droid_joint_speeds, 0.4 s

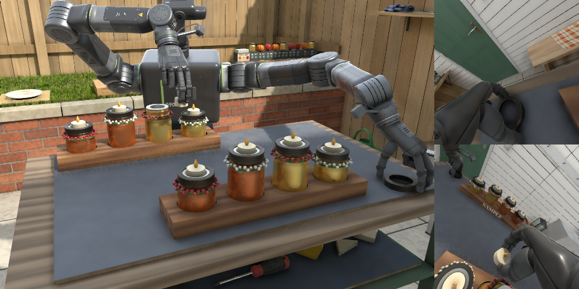R joints 145 21 -97 105 95 -72 68, 465 29 1045, 2 1 -100, 94 33 3, 31, tips 15 23 124, 24 69 126, 6 69 125, -10 40 61, -21 40 55. L joints 124 54 -119 55 80 -59 46, 662 570 886, 1 1 -100, -76 -65 -2, 85, tips 15 3 124, 24 -97 126, 7 -97 125, -10 -40 66, -21 -39 59. Torso joints 153. Base. Camera 1468 107 1290, -93 2 -36, 2 100 0

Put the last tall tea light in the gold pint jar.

[0.18, 0.47, 0.05, 0.46, 0.15, -0.14, 0.06, 0.83, 0.000, 0.000, 0.000, 0.000, 0.000, 0.000, 0.000, 0.000, 0.000, 0.000, 0.002, -0.002, 0.000, 0.000, 0.000, 0.00, 0.00, 0.00, -0.01, 0.01, 0.00, -0.01, 0.12, 0.000, 0.000, 0.000, 0.000, 0.000, 0.000, 0.000, 0.000, 0.000, 0.000, 0.000, 0.000, 0.000, 0.000, 0.000, -0.002, 0.000, 0.000, 0.000]
